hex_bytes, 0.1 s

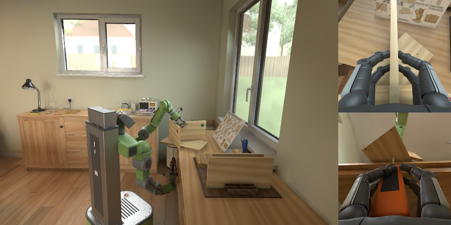R 48 818 1662, 3 -100 -1, 0 1 -100, 6, tips 20 -6 140, 18 17 143, -18 22 144, -18 -29 145. L 134 454 1653, 65 74 16, 24 0 -97, 8, tips 18 10 145, 18 -14 145, -18 -13 145, -18 11 146. Base. Camera 1362, 0 20 98, 100 -1 0

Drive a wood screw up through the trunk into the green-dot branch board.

8D67757CD800800800FFF8008008008008008008008008008008008007EF803812800800800FFF800800800800800800800800800800800800800800800
